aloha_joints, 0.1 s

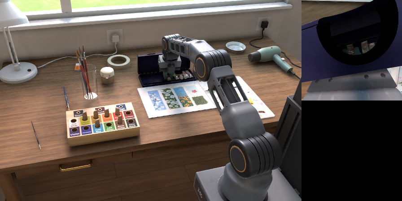R joints 85 58 51 -3 59 12, 103 -650 19, -3 -20 -98, -99 10 1, 17. Torso joints 331. Base. Camera 525 496 794, -23 -76 -61, -96 27 3
[1.492, 1.014, 0.894, -0.052, 1.035, 0.203, 0.18, 0.331, 0.000, 0.000, 0.000]

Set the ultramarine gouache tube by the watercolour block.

[1.492, 0.994, 0.896, -0.052, 1.054, 0.202, 0.11, 0.331, 0.000, 0.000, 0.000]
